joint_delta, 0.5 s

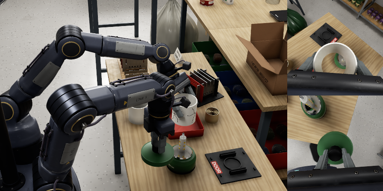R joints 17 7 25 102 -24 75 -162, 395 -256 1073, 0 -1 -100, -6 -100 1, 34. L joints -41 54 -29 61 40 56 114, 602 -130 1062, 21 -58 -79, -94 -34 1, 88. Torso joints 513. Base. Camera -139 -1038 1920, 43 70 -57, 86 -52 1

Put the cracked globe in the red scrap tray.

R500499500500500500500466 L627547524466524491405495 B500500500
